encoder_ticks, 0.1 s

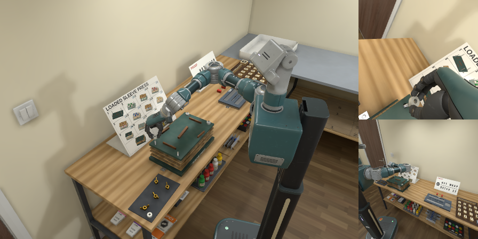R joints 86 44 -91 114 -128 71 -113, 550 -63 178, 0 0 -100, 99 17 0, 13, tips 14 31 125, 24 58 126, 7 60 126, -10 42 56, -22 42 51. Torso joints 709. Base. Camera 176 882 1062, 20 -76 -61, -97 -25 0
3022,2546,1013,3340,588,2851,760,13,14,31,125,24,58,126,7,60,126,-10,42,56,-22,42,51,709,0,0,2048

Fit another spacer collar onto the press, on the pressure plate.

3022,2553,1013,3337,591,2846,751,0,16,45,121,22,52,123,6,52,123,-11,42,56,-21,42,51,709,0,0,2048
